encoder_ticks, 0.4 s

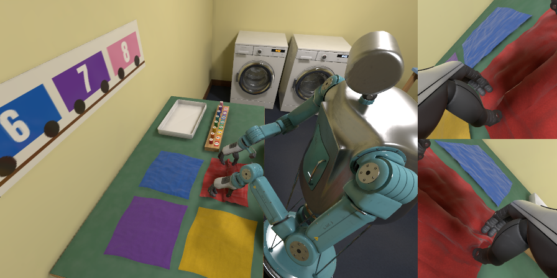R joints 31 19 -48 109 2 -86 50, 478 -92 17, 0 0 -100, 100 0 0, 34, tips 15 23 124, 21 70 125, 5 74 126. L joints 29 18 -43 109 1 -85 46, 482 103 17, 0 0 -100, -100 0 0, 40, tips 15 -22 124, 21 -75 126, 5 -79 125. Torso joints 288. Base. Camera 435 641 818, 15 -74 -66, -98 -20 1
2404,2262,1505,3288,2070,1071,2616,34,15,23,124,21,70,125,5,74,126,2373,2252,1557,3291,2059,1081,2571,40,15,-22,124,21,-75,126,5,-79,125,288,0,0,2048

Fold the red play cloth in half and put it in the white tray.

2404,2262,1505,3287,2070,1072,2616,20,15,28,124,21,62,125,4,64,126,2374,2251,1558,3290,2060,1078,2570,26,15,-28,124,21,-66,126,5,-71,125,288,0,0,2048
